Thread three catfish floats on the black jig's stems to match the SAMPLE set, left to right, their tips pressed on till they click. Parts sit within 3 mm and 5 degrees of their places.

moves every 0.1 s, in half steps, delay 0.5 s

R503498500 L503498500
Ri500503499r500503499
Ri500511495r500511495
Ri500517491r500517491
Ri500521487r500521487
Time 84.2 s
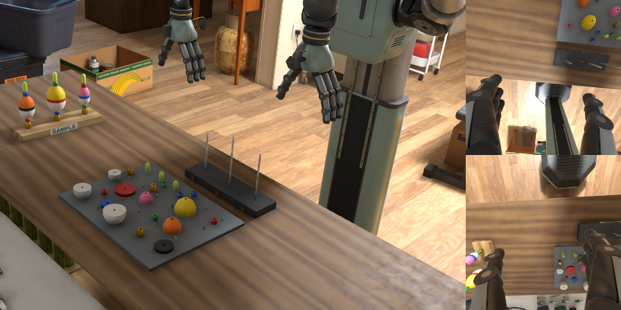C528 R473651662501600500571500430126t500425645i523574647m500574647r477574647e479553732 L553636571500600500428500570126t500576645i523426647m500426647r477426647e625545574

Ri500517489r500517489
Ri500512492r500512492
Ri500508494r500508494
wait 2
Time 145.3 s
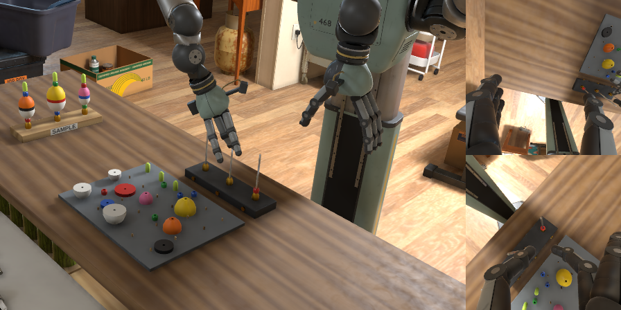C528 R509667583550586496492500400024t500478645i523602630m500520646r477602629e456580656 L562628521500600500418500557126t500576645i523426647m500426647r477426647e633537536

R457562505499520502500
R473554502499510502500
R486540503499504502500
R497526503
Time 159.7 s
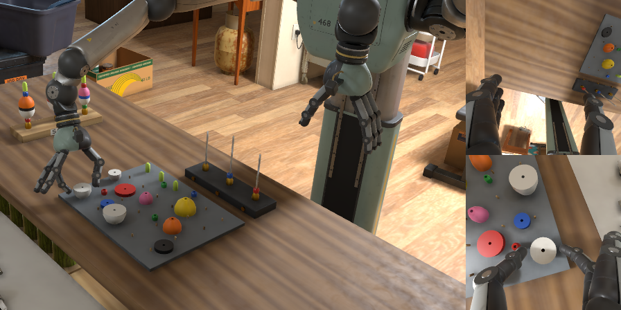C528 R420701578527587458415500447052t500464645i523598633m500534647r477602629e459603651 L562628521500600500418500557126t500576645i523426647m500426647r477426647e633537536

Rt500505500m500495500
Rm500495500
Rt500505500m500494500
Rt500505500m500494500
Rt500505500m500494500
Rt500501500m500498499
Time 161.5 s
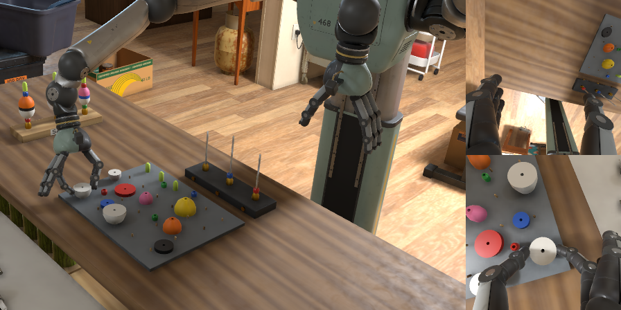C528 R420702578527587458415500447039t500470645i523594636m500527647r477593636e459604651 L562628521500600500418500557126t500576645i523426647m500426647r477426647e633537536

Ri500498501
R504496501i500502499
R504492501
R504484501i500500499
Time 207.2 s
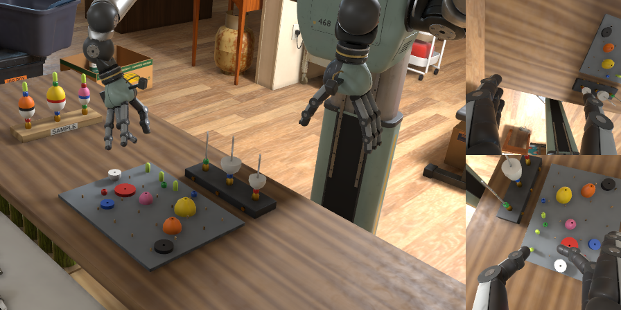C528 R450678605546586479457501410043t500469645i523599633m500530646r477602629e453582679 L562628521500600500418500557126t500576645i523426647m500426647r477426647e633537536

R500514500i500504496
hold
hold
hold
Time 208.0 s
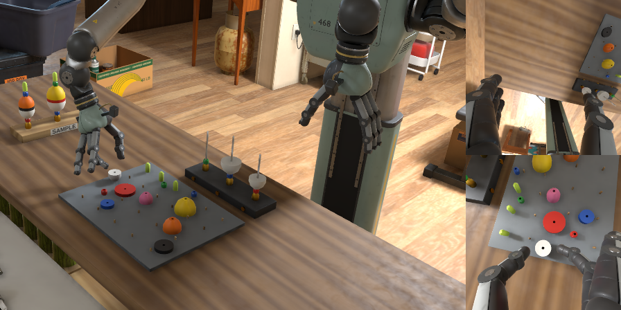C528 R435694601543587475449501414043t500469645i523598633m500530646r477602629e454591666 L562628521500600500418500557126t500576645i523426647m500426647r477426647e633537536

R508524501i500504496
R504524500
R504522501
R502520501
R504516501i500504496
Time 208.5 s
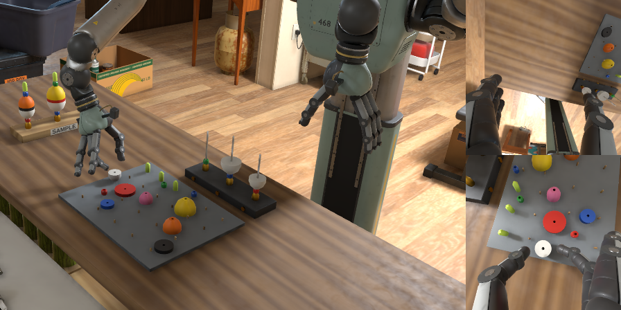C528 R436696601543587475449501414043t500469645i523598633m500530646r477602629e454592666 L562628521500600500418500557126t500576645i523426647m500426647r477426647e633537536

R504508501
R502502501
hold
Ri500504496
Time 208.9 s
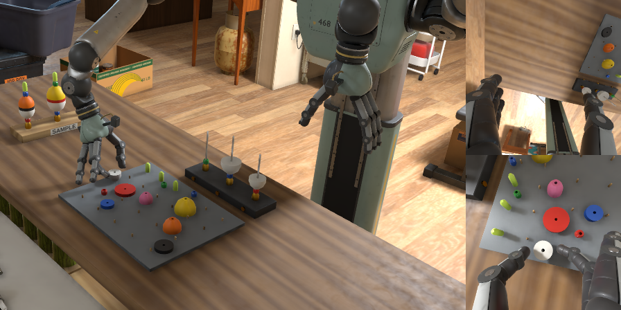C528 R436702601543587475449501414043t500469645i523598633m500530646r477602629e455595664 L562628521500600500418500557126t500576645i523426647m500426647r477426647e633537536

Rt500502500i500505495m500499500
Rt500505500m500495500
hold
Rt500505500m500495500
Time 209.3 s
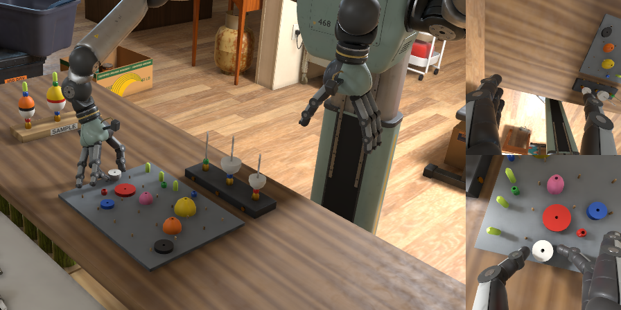C528 R436704601543587475449501414043t500469645i523597634m500530646r477602629e455597663 L562628521500600500418500557126t500576645i523426647m500426647r477426647e633537536

Rt500505500m500495500
Rt500505500m500496500
Rt500501500m500499500
Rt500503499i500504497m500495499r500498502
Rt500504499i500501499m500493498r500494505
Rt500505499i500498501m500492498
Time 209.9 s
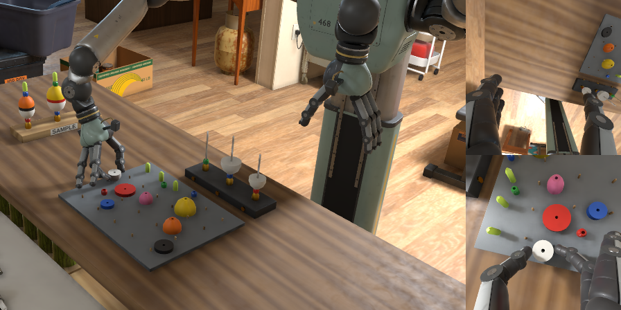C528 R436704601543587475449501414035t500473645i523598633m500526646r477602629e455597663 L562628521500600500418500557126t500576645i523426647m500426647r477426647e633537536

Ri500496503r500494505
Ri500494505r500494505
Ri500493505r500493505
hold
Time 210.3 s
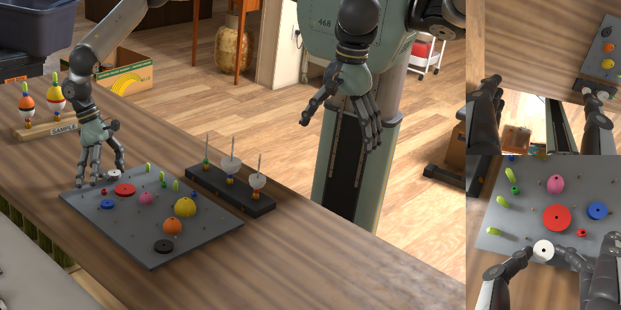C528 R436704601543587475449501414031t500475645i523598633m500524647r477602629e455597663 L562628521500600500418500557126t500576645i523426647m500426647r477426647e633537536

R504492501i500498501r500497502
R504484501i500498501r500497502
R504470501i500497502r500497502
R504456500
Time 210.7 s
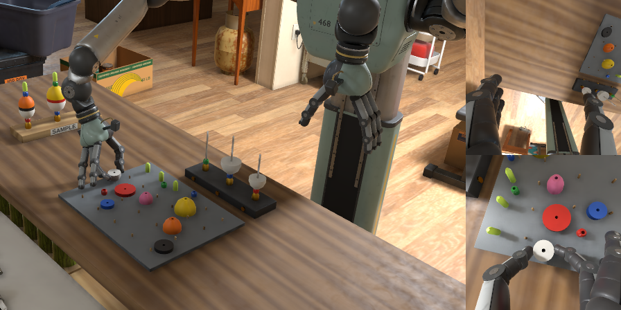C528 R436704601543587475449501414030t500476645i523596635m500523646r477596635e455597663 L562628521500600500418500557126t500576645i523426647m500426647r477426647e633537536

R512436503498498499500
R525424508500494500500
R542420512500488500500e495448535
R558422517500484500500e496448537
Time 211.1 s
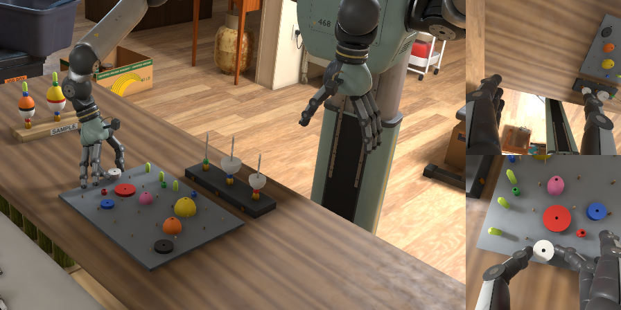C528 R436702601543587475449501414030t500476645i523590638m500523646r477590639e455596664 L562628521500600500418500557126t500576645i523426647m500426647r477426647e633537536

R567424520500482500500
R570428519500480500500
R575438523501478498500
R581442523501478498500
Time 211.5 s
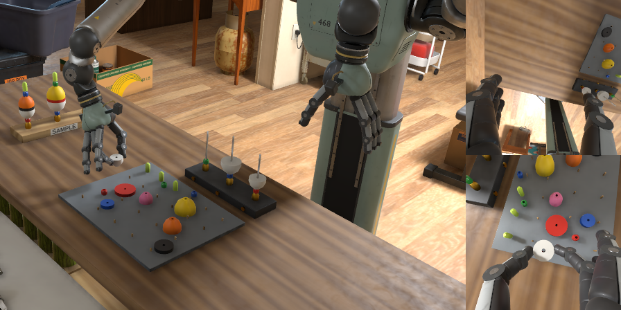C528 R438690602544587475450500413030t500476645i523587641m500523646r477588640e454589670 L562628521500600500418500557126t500576645i523426647m500426647r477426647e633537536

R588460526501480498500
R595478527501484498500
R592490528501490498500
R584496527
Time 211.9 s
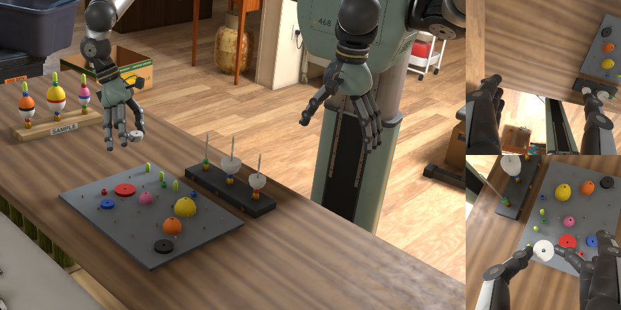C528 R450676606545587480460500408030t500476645i523587641m500523646r477588640e454580681 L562628521500600500418500557126t500576645i523426647m500426647r477426647e633537536

R573498522e503500525
R558498517e502498516
R539496511
R525498508500498500500
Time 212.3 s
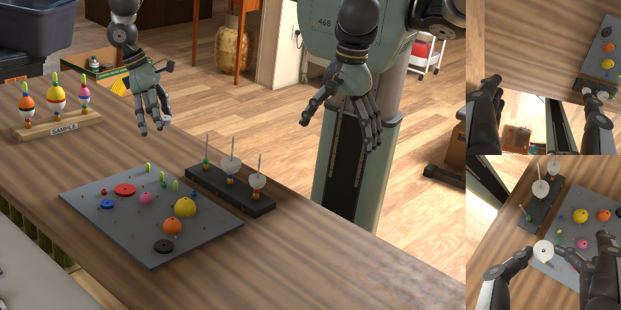C528 R470666612548587488476500403030t500476645i523587641m500523646r477588640e455578689 L562628521500600500418500557126t500576645i523426647m500426647r477426647e633537536

R513498505
hold
hold
hold
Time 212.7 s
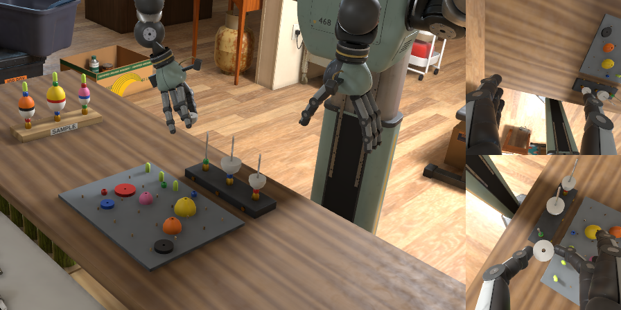C528 R485666617549587489477500403030t500476645i523587641m500523646r477588640e456579696 L562628521500600500418500557126t500576645i523426647m500426647r477426647e633537536

R519502497498500499500
R535506494
R536510495496500500500
R532512495
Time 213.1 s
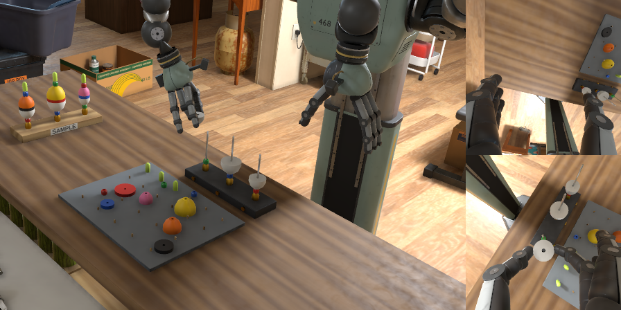C528 R488666618549587489478500402030t500476645i523587641m500523646r477588640e456579697 L562628521500600500418500557126t500576645i523426647m500426647r477426647e633537536

R520514499
R508514501
R502514501
R502514501
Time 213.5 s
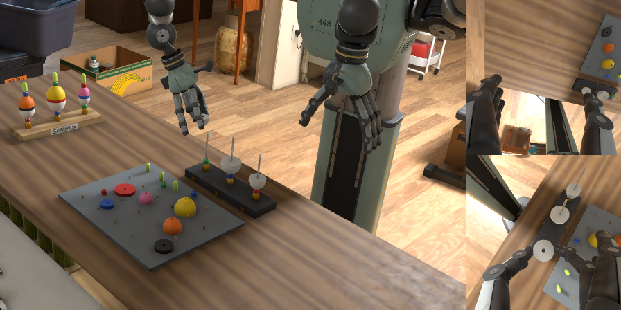C528 R492667617549586489478500402030t500476645i523587641m500523646r477588640e456580696 L562628521500600500418500557126t500576645i523426647m500426647r477426647e633537536

R504516501
R504520501
R504532501
R504542501
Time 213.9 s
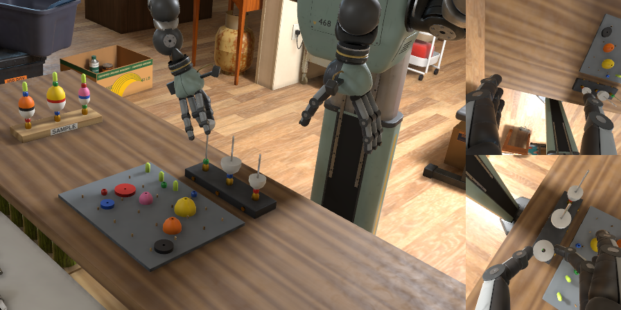C528 R496671617549586488478498402030t500476645i523587641m500523646r477588640e456581696 L562628521500600500418500557126t500576645i523426647m500426647r477426647e633537536

R504550501
R504556501
R504550501
R504540501
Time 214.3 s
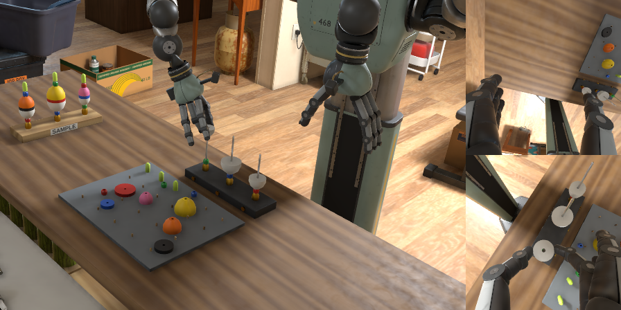C528 R496675616549586487478498402030t500476645i523587641m500523646r477588640e455582695 L562628521500600500418500557126t500576645i523426647m500426647r477426647e633537536

R504526501
R504516501
R504508501
hold
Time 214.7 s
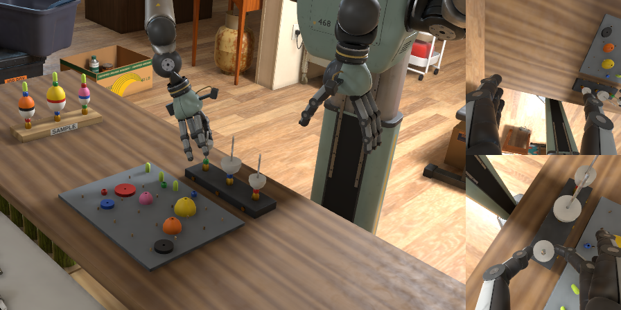C528 R496687616549586488479498402030t500476645i523587641m500523646r477588640e455586691 L562628521500600500418500557126t500576645i523426647m500426647r477426647e633537536

hold
hold
Rt500502499m500497499
R504498501t500499500m500499500
